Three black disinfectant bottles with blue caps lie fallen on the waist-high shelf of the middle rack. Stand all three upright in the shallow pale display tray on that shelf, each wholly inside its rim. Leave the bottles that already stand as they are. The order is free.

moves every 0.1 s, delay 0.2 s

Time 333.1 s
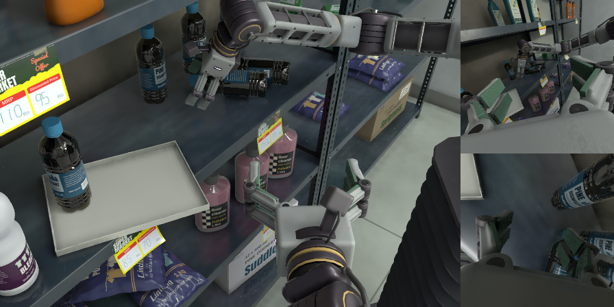C540 R481650487457587526502473596092e590631521 L523604363503507600600494498112e596662278

R504500506501502497500
hold
hold
R501498499
hold
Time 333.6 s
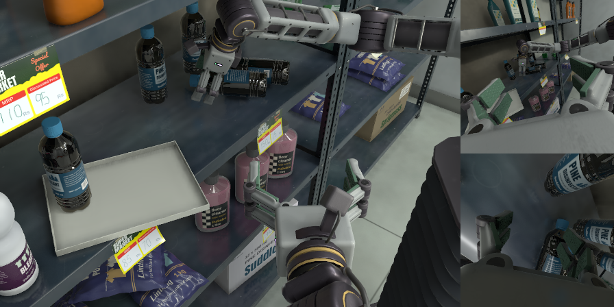C540 R484651493466589530504469595092e590629522 L523604363503507600600494498112e596662278

hold
R500499499
hold
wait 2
R506500507501502497500
R510502515503504494500
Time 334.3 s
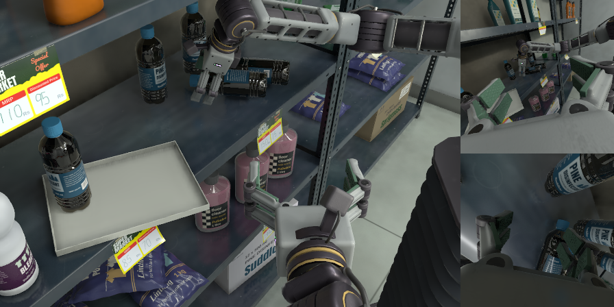C540 R483651493466589530504469595092e589629521 L523604363503507600600494498112e596662278

R512504518503505492500
R512506517503504492500e497492500
R512507516503504492500e498488502
R511505516502505492500e497491500
R509506516502505492500
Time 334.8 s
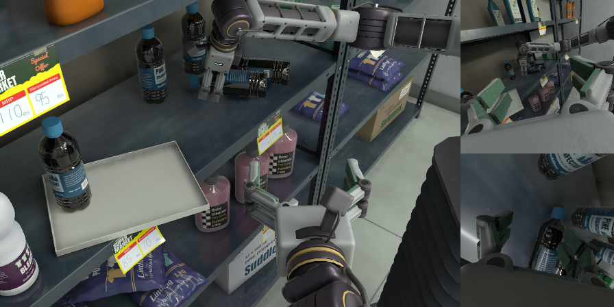C540 R488654500478591536506464593092e589627522 L523604363503507600600494498112e596662278

R507505515502504493500
R505504514501503494500
R505504514501503494500e495494497
R504506512501503495500e495491498
R502506510500502496500e494493497
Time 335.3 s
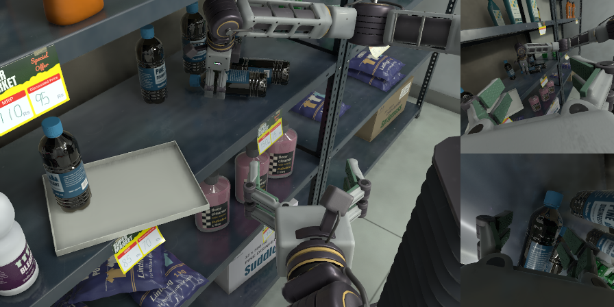C540 R491657508493591540508460591092e588624522 L523604363502507600600494498112e596662278

R500508509500502496500
R499508506500501497500
R499508504500501498500
R499507503500501498500
R500506503
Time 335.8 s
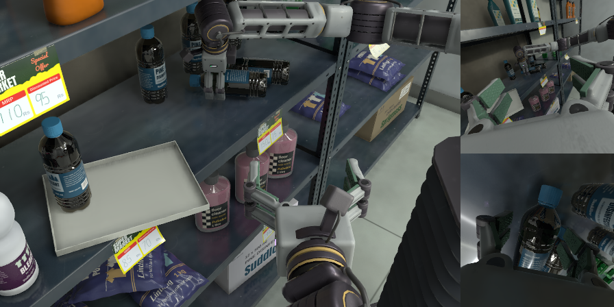C540 R491662513502591541508459591092e587622521 L523604363502508600600494498112e596662278

R500504502
R501502501500500500500
R501500500
hold
hold
